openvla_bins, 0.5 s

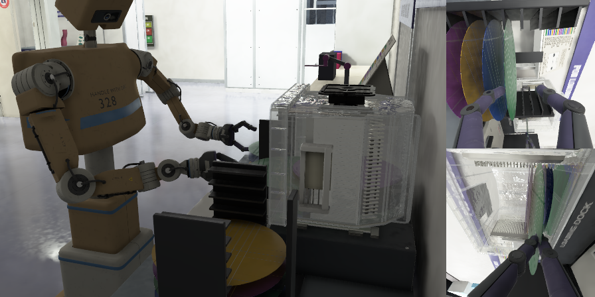R 78 43 1310, 100 -9 1, 8 96 28, 0, tips 0 24 142, 0 35 158. L 121 -43 1796, 86 12 -49, -2 -96 -28, 54, tips 0 36 146, 0 -35 147. Base. Camera 1455, -2 -96 -29

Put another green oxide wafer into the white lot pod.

147 130 122 128 128 128 0 128 128 128 128 128 128 136 129 123 128 128 128 110 128 128 128 128 128 128 128 128 128
